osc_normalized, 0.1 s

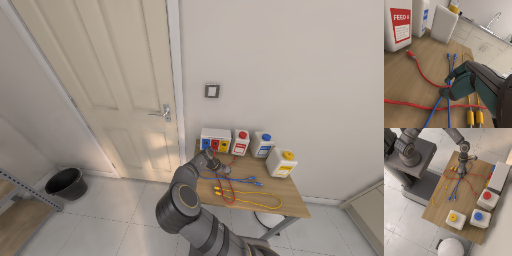R 468 41 42, 33 -8 -94, -24 -97 0, 8, tips 13 26 103, 13 55 104, 5 36 60. Base. Camera 25 171 699, 78 10 -62, 13 -99 0

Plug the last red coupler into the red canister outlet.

[-0.002, 0.002, 0.007, 0.000, 0.000, 0.000, 0.75, 0.000, 0.029, 0.001, 0.000, -0.027, -0.005, 0.000, 0.000, 0.000, 0.000, 0.000, 0.000]
